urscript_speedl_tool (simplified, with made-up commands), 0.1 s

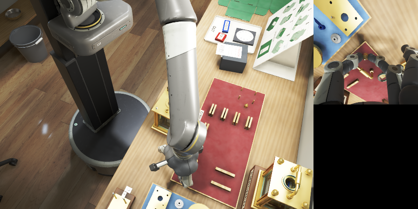R 70 825 282, 1 100 0, -35 0 94, 10, tips 0 -19 176, 30 97 175, 0 15 178, -30 99 175. Base. Camera 885, -1 83 56, 100 1 0

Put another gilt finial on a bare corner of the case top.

speedl(in_tool([0.000, 0.000, 0.000, 0.00, 0.00, 0.00]), a=5)
rq_move(255)
set_thumb([0.000, 0.000, 0.000])
set_index([0.000, 0.000, 0.000])
set_middle([0.000, 0.000, 0.000])
set_ring([0.000, -0.027, 0.012])
set_base([0.000, 0.000, 0.00])
